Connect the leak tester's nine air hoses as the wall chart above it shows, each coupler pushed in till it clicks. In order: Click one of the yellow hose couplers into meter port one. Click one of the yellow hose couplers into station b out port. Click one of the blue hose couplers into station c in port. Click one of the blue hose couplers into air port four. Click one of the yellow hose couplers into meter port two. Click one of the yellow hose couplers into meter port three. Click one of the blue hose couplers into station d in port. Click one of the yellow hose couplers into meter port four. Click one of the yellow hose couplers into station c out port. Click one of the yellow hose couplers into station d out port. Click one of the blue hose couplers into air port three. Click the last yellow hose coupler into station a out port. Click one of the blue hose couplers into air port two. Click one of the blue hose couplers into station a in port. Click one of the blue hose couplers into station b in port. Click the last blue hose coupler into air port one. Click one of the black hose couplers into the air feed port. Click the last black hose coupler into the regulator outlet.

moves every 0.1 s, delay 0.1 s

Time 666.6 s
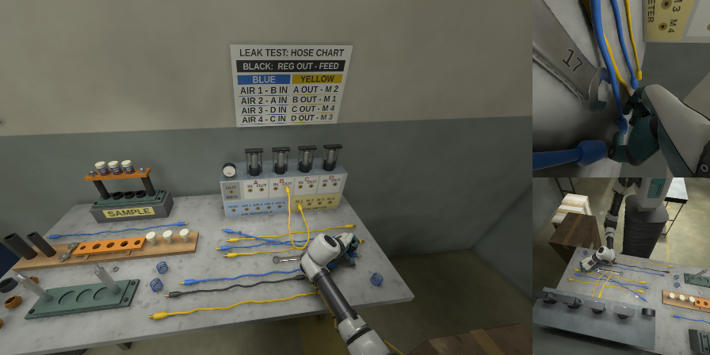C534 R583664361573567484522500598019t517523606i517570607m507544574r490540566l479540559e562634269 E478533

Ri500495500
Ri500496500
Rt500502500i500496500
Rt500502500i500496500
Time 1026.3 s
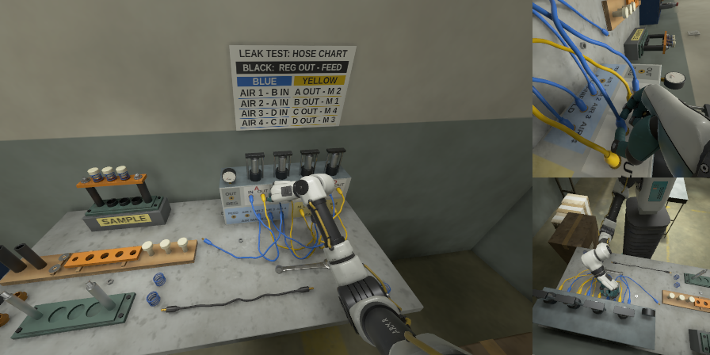C534 R512627401490570570401500486005t516532606i519559608m507544574r490540566l479539560e556619301 E478533

Rt502510495i502487493m500500498r500500498l500500498
Rt503519489i504479486m500500497r500500497
Rt504524485i506475481m500500497r500500497l501500497
Rm500500497r500500497
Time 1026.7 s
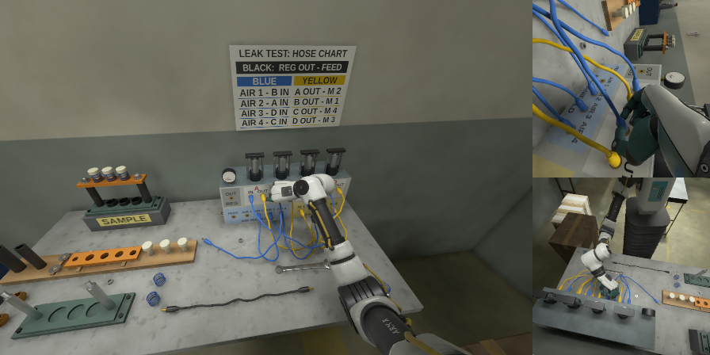C534 R512627401490570570401500486004t517533606i518559608m507544572r490540564l479539558e556619301 E478533

Rt504525483i506474480m500500497r500500497l501500497
Rm500500497r500500497
Rm500500497r500500497l500500498
Rm500500497r500501497l500500498
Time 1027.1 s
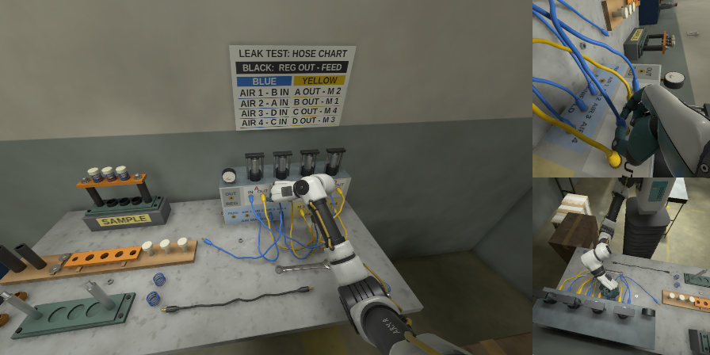C534 R512627401490570570401500485004t517533606i518560609m507544568r490540560l479539555e556619301 E478533

R500500502500499500500
R499499505500498500500i506473479m500500497l500501498
R499499509500496500500r499501499
R498498513500494500500
